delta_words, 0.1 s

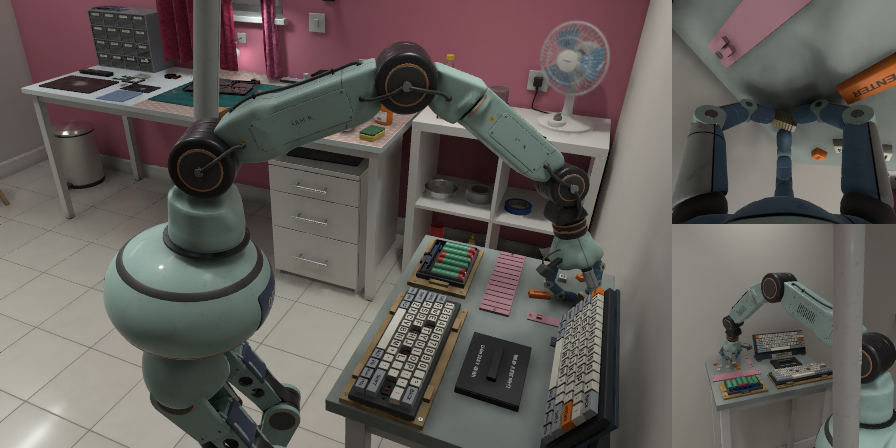R 488 666 870, 32 94 -15, -6 18 98, 23, tips 0 -20 132, 17 10 132, -17 10 132. Base. Camera 675, 0 50 87, 100 0 0

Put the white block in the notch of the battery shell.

R up 1 open 14t500489501i511507501m490505500
